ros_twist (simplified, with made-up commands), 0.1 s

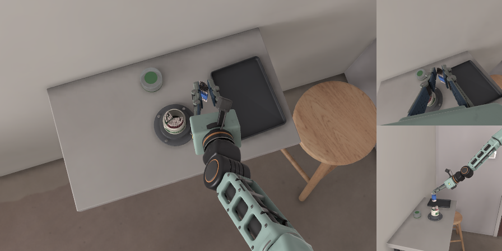R 651 104 170, 70 39 -60, 51 -86 2, 20. Camera 319 16 1226, 22 9 -97, 35 -94 0

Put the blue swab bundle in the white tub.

twist: {linear: {x: -0.054, y: 0.047, z: 0.025}, angular: {x: 0.06, y: 0.05, z: 0.73}}
gripper: {position: 0.015}
